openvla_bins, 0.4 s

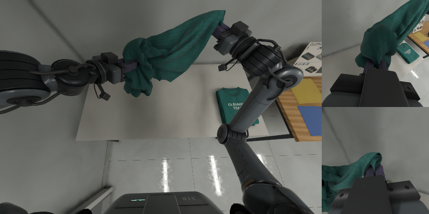R 186 -299 390, -52 -78 34, 85 -49 19, 7. L -113 -166 411, 51 -47 72, 81 55 -21, 14. Base. Camera 914, 0 -36 -93

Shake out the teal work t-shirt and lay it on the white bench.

128 128 127 128 128 128 12 128 128 127 128 128 128 23 128 128 128
